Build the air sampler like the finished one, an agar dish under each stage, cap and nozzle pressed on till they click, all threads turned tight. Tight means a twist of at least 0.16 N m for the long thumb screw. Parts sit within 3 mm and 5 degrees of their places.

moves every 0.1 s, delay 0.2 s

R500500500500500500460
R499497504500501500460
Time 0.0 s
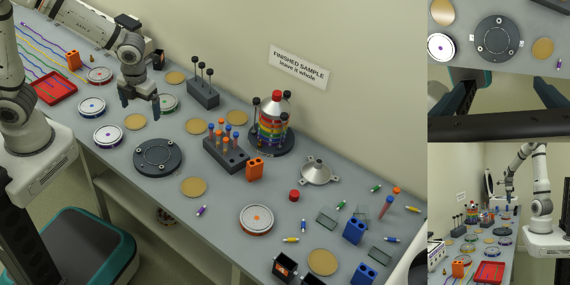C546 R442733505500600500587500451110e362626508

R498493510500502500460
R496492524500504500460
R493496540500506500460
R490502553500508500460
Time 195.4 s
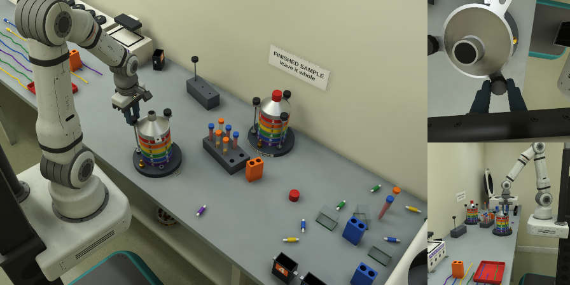C546 R431756520499600502428501430025e407626463

R500500500500560500500
R500500500500547500500
R500500500500525500500
hold
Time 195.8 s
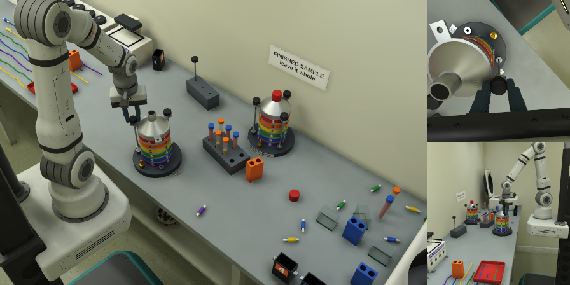C546 R431756520501600502400501505025e407626462

hold
hold
R500500500500500500510
R500500500500500500509
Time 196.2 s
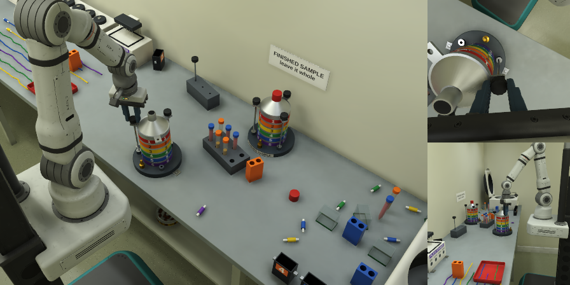C546 R431756520501600501402501518025e407626462

hold
hold
R500500500500487500500
R500499500500465500500
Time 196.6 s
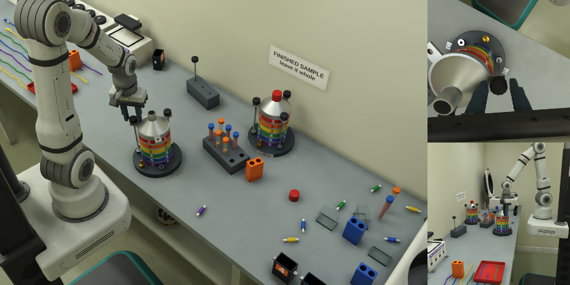C546 R431756520501600501402501518034e407626462

R500498500500448500500
R500499500500441500500
R500500500500440500500
R500500500500440500500
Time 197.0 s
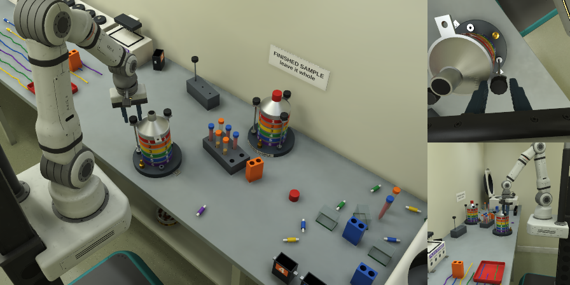C546 R431755520500600502410501457034e407626462

R499499500500441500500
R499500500500441500500
R500500500500440500500
R500500500500440500500
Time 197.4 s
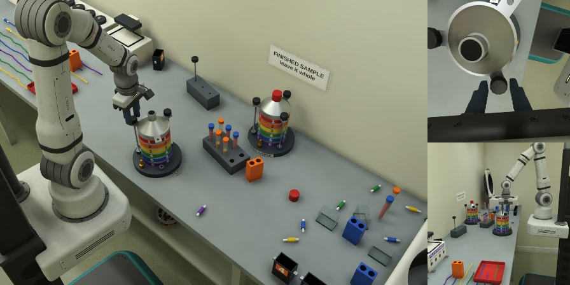C546 R431755520498600501471501404034e408626463

R500500499500440500500
R500500499500441500500
R500500500500441500500
R500500500500440500500
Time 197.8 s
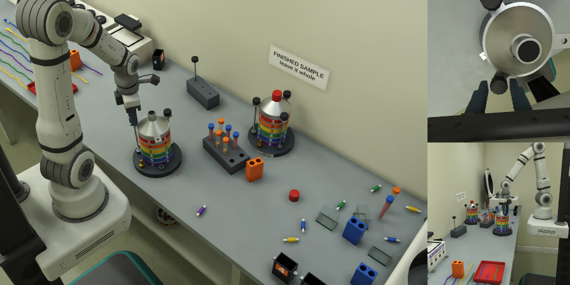C546 R431755519498600499552501415034e408626463

R500500500500440500500
R500499500500440500500
R500499500500441500500
R500500499500441499500
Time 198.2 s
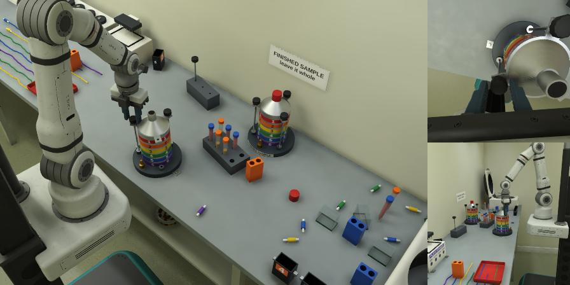C546 R431755519498600498598501482034e408626464

R501500499501441499500
R501500500500440500500
R501500500500440500500
R500500500500441500500
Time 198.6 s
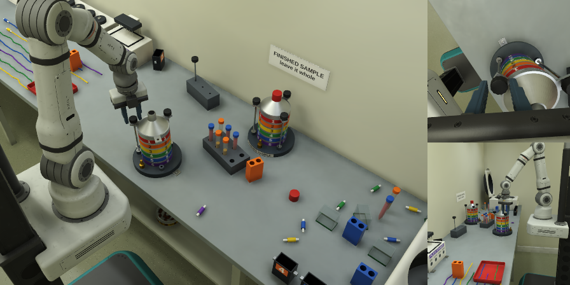C546 R431755519501600498579501561034e408626464

R500500500500441500500
R500500500500440500500
R500500501500440500500
R500499500500441499500
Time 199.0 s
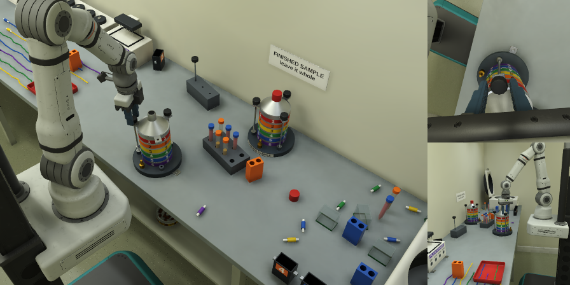C546 R431755519502600499507501600034e407626463

R500499500501441499500
R500500500500441500500
R500500501500453500484
R500500501500475500500
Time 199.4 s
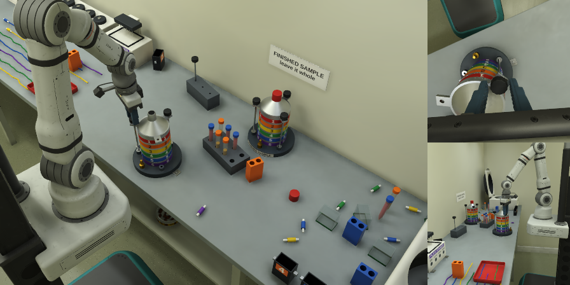C546 R431755519502600501431501572034e407626462

hold
hold
hold
hold
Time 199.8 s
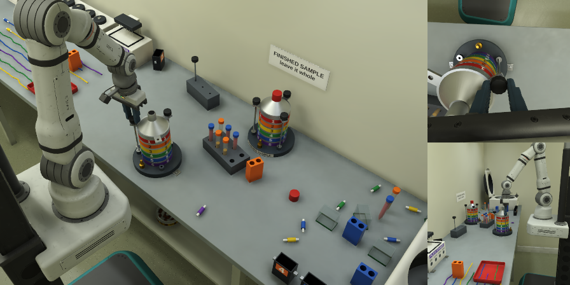C546 R431755520502600501417501555025e407626462

R500500500500512500500
R500500499500535500490
R500500499500552500500
R500500499500559501500
R500500499500559501500
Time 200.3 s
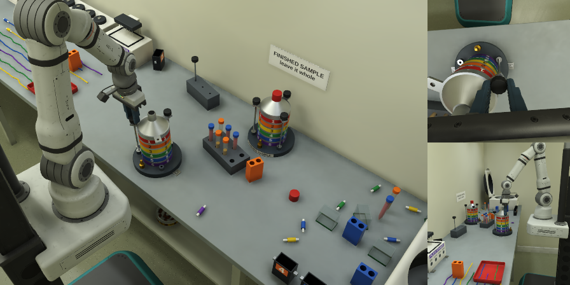C546 R431755520502600501437501578025e407626462

R500500499500559500500
R499500499500559500500
R499500500500560500500
R499500500500560501500
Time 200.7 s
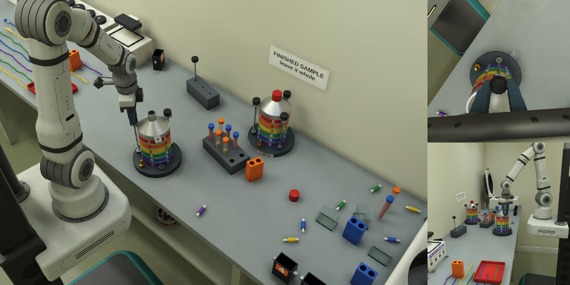C546 R431755519502600499515501599025e407626463

R499500500500560501500
R499500500500560500500
R499500500500559500500
R499500500500559501500
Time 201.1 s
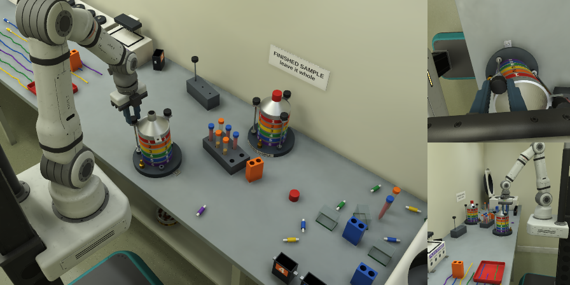C546 R431755519501600498584501554025e408626464

R499500500500559501500
R499500501500560500500
R499500501500560501500
R500500501501560501500
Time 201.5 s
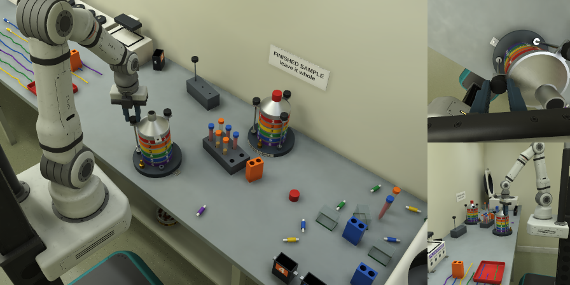C546 R431755519499600498597501475025e408626464

R500500501501559500500
R500500501501559500500
R500500501501559500500
R500500501501560500500
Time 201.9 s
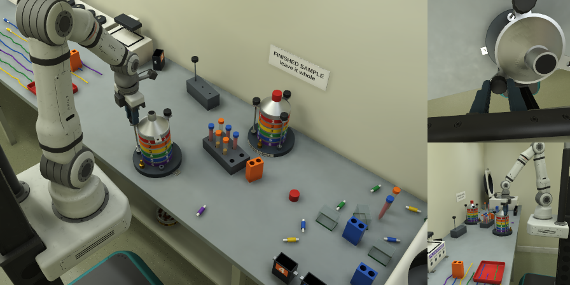C546 R431755519498600499546500411025e408626463

R500500501501560501500
R500500501501560500500
R500500500501559500500
R501501500500559500500
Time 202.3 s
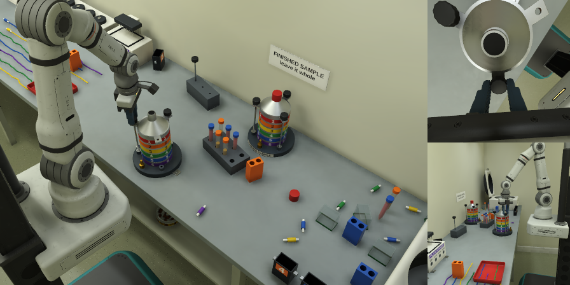C546 R431755520498600501464500407025e408626463

R501501500500559500500
R501501500500560500500
R501501500500560500500
R500501500500547500500
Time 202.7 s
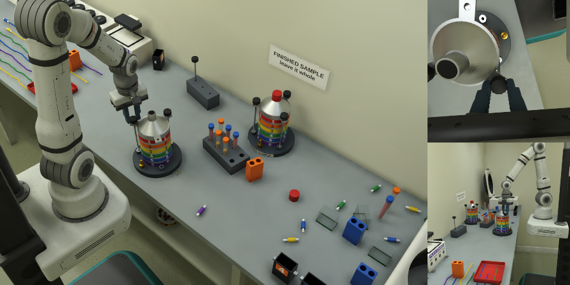C546 R431756520500600502407501464025e407626462

R500501500500524500500
R500500500500507500500
hold
hold
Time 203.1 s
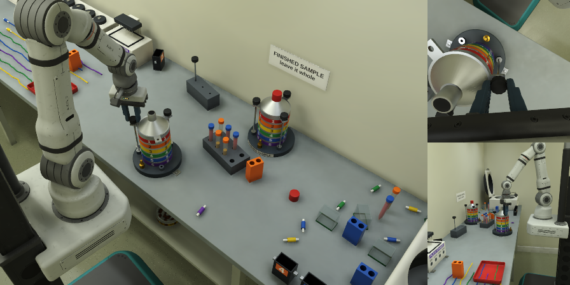C546 R431756520501600502401501516025e407626462

R500500500500500500510
R500500500500500500509
hold
hold
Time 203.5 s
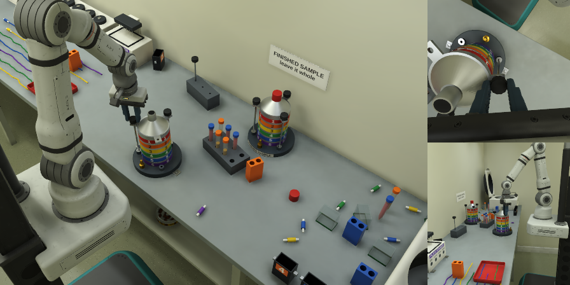C546 R431756520501600501401501517034e407626462

R500500500500487500500
R500499500500465500500
R500499500500448500500
R500499500500442500500
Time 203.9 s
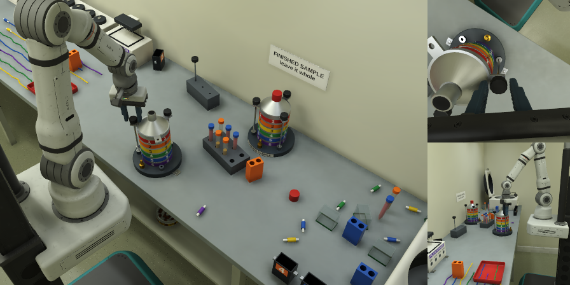C546 R431756520501600502400501495034e407626462

R500500500500441500500
R500500500500440500500
R499500500501440500500
R499500500501441500500
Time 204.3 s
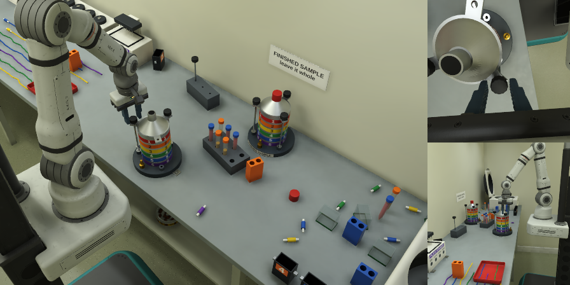C546 R431755520499600502436501423034e408626463

R500500499500441500500
R500499499500440499500
R500499500500440499500
R500500499500441500500
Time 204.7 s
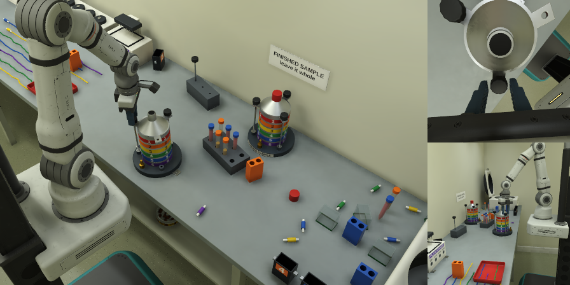C546 R431755520498600501514501401034e408626463

R500500500499441500500
R500500500500441500500
R500500500500441500500
R500500499500441500500
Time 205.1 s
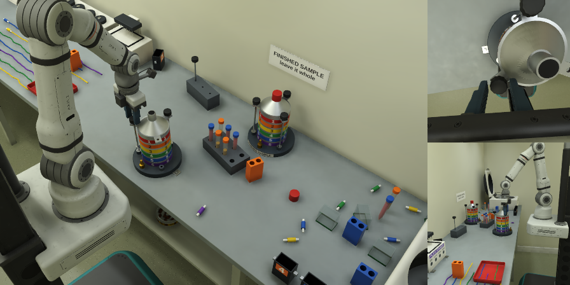C546 R431755520498600499577501436034e408626463

R500500500500440499500
R500500500500440499500
R500500500500441500500
R501500500500441500500
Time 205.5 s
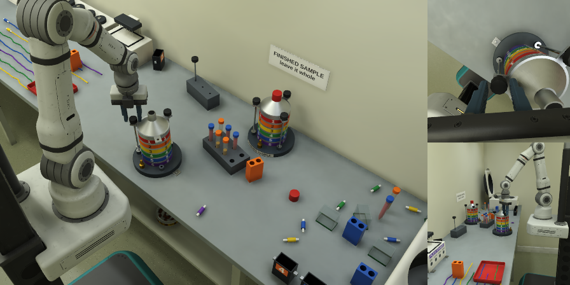C546 R431755519500600498597501524034e408626464

R501500500500441500500
R500499500500441500500
R500499500500441500500
R501500500501440500500
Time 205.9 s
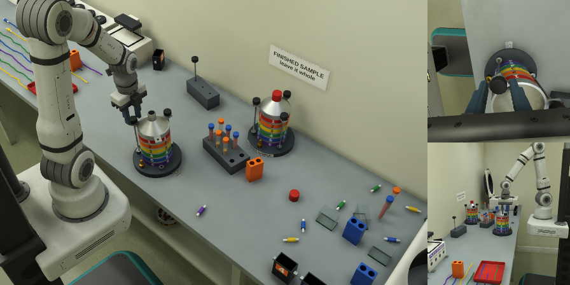C546 R431755519501600498547501588034e408626464

R500500500501440500500
R500500500500441499500
R500500500500441499500
R500500500500441500500
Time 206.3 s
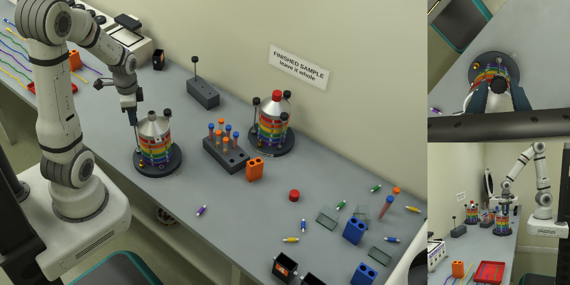C546 R431755520502600500466501594034e407626463

R500500500500453500484
R500500501500475500500
hold
hold
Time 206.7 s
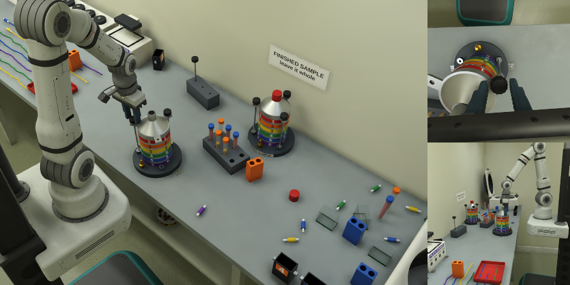C546 R431755520502600501417501556026e407626462

hold
hold
R500500500500513500491
R500500500500535500500
R500500500500552500500
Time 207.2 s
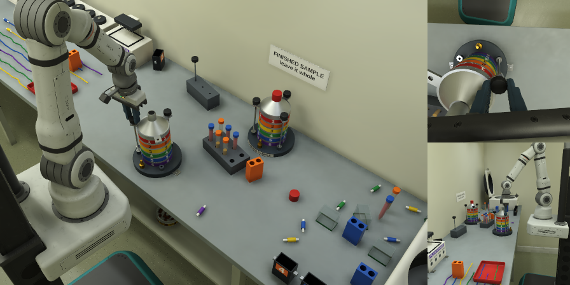C546 R431755520502600501420501560025e407626462

R500500500500558500500
R500500500500559500500
R500500500500560500500
R500500500500560500500
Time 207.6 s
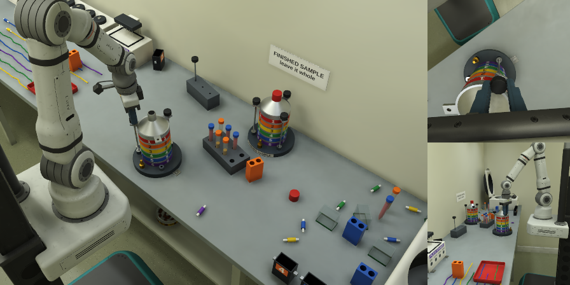C546 R431755520502600499484501599025e407626463

R500500500500560500500
R500500500500559500500
R500500500501559500500
R500500500501559500500
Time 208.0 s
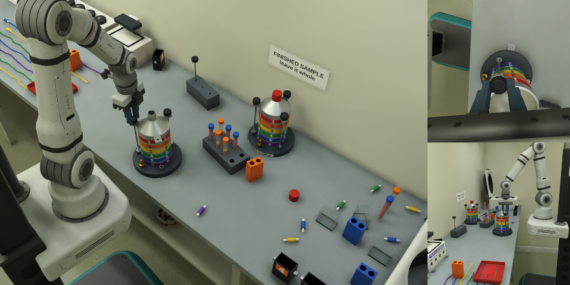C546 R431755519501600497563501578025e408626464

R499500500500560501500
R499500500500560501500
R499500500500560500500
R499500500500559500500
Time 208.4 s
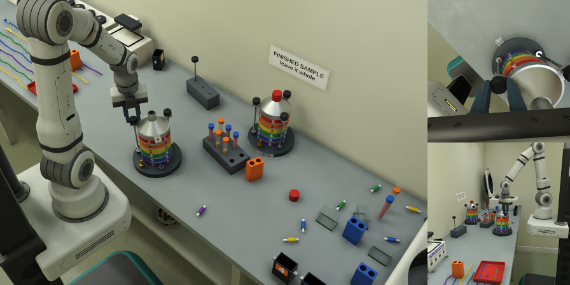C546 R431755519499600498600501505025e408626464

R499500500500559501500
R500500500500559501500
R500500501500560501500
R500500501500560500500
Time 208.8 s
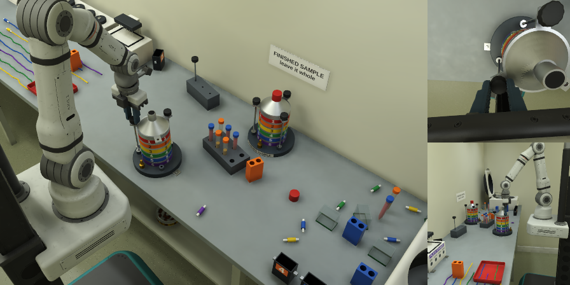C546 R431756519498600499571500429025e408626464

R500500501501560500500
R500500501501559500500
R500500501501559500500
R500500501501559500500
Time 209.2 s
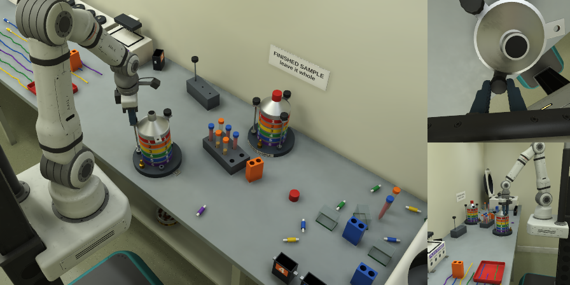C546 R431756519498600500505500400025e408626463

R500500501501560501500
R500500501501560500500
R500500501500560500500
R500500500500559500500
